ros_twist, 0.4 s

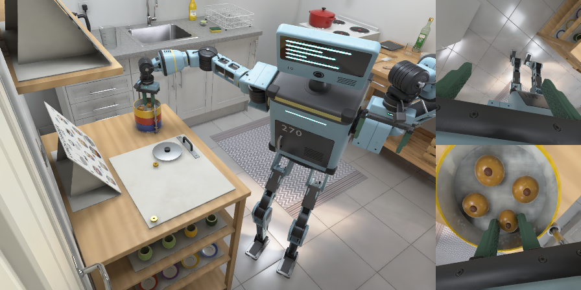R 203 -798 116, 0 1 -100, 36 -93 -1, 30. L 341 265 435, 0 0 -100, 0 -100 0, 110. Base. Camera 1240 226 970, -69 -39 -62, -53 84 6

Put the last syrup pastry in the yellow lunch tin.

right_twist: {linear: {x: 0.000, y: 0.000, z: -0.003}, angular: {x: 0.00, y: 0.00, z: 0.00}}
right_gripper: {position: 0.041}
left_twist: {linear: {x: 0.000, y: 0.000, z: 0.000}, angular: {x: 0.00, y: 0.00, z: 0.00}}
left_gripper: {position: 0.110}
cmd_vel: {linear: {x: 0.000, y: 0.000}, angular: {z: 0.000}}
